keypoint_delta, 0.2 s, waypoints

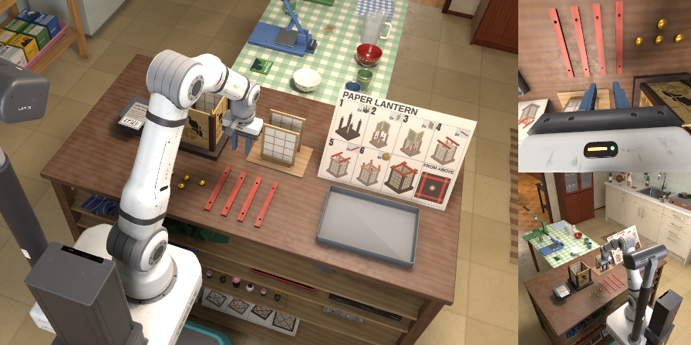R 18 1129 1048, 0 100 0, -94 0 33, 30. Base. Camera 1282, 5 76 64, 100 -6 0

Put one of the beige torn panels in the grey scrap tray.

R481457546500500500500499500 B500500500
